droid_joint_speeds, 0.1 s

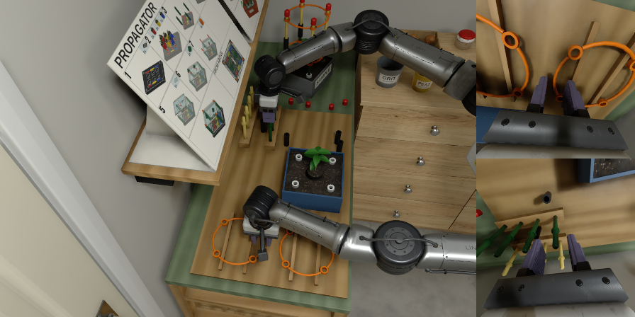R joints 105 47 -112 72 104 -83 -143, 621 -391 165, 0 1 -100, 25 97 1, 40. L joints 81 -7 -82 28 78 -87 110, 689 -1 62, 0 0 -100, 97 -26 0, 30. Torso joints 252. Base. Camera 726 545 1093, 1 -63 -77, -100 7 -7

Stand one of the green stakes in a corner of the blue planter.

[-0.11, -0.05, -0.11, -0.02, -0.03, 0.19, 0.01, 0.60, 0.00, -0.04, 0.00, -0.09, 0.00, 0.02, -0.05, 0.68, 0.005, 0.000, 0.000, 0.00]
